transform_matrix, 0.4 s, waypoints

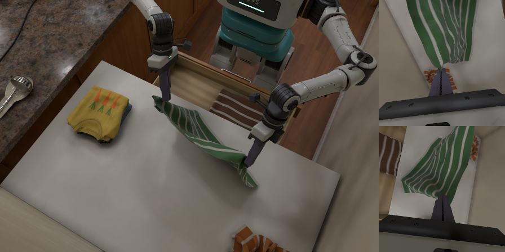R 598 -103 1088, 42 27 -87, 90 5 44, 2. L 669 252 1085, 46 -4 -88, -85 25 -46, 2. Base. Camera 1093 274 2121, -38 -22 -90, -49 87 0
right matrix: -0.158 0.895 0.417 0.598 0.963 0.046 0.266 -0.103 0.219 0.443 -0.869 1.088; gripper: 0.002
left matrix: -0.239 -0.853 0.465 0.669 -0.968 0.249 -0.041 0.252 -0.081 -0.460 -0.884 1.085; gripper: 0.002
base: 0.000 0.000 0.000

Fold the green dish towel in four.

right matrix: -0.220 0.870 0.442 0.634 0.971 0.152 0.184 -0.160 0.093 0.470 -0.878 1.132; gripper: 0.000
left matrix: -0.050 -0.889 0.455 0.658 -0.998 0.022 -0.065 0.234 0.048 -0.458 -0.888 1.128; gripper: 0.000
